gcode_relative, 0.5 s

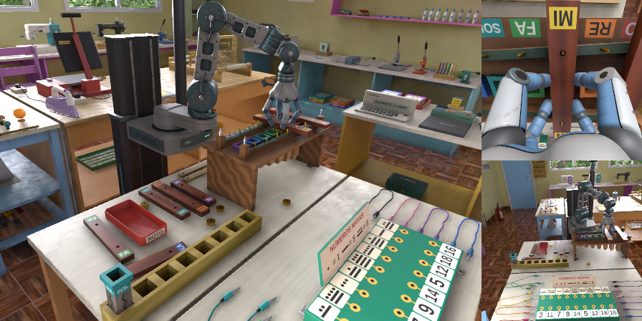R 455 216 219, 0 0 -100, 71 71 0, 52, tips 0 -34 156, 37 0 157, 0 37 157, -35 0 156. Base. Camera 1100 -846 642, -56 71 -44, 77 63 5

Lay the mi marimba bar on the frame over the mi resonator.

G91 G1 X0.0 Y0.0 Z0.0 A0.0 B0.0 C0.0 S63.6
M100 (thumb) 0.0 -34.2 12.7
M100 (index) 47.3 -3.0 25.2
M100 (middle) 1.0 46.1 24.1
M100 (ring) -46.3 -3.0 21.7
